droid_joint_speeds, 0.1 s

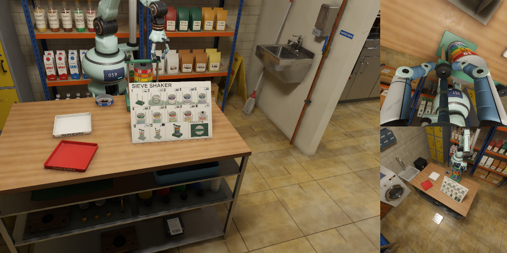R joints -14 18 94 -2 63 130, 478 120 310, 0 0 -100, -42 -91 0, 38, tips 0 -28 147, 23 13 147, -23 14 146. Torso joints 309. Base. Camera 1791 -581 879, -66 49 -57, 55 83 8

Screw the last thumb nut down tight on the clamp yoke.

[-0.01, 0.00, 0.01, -0.01, -0.02, -2.18, 0.72, 0.000, 0.005, -0.010, 0.000, 0.000, 0.000, 0.000, 0.000, 0.000, 0.000, 0.000, 0.000, 0.00]
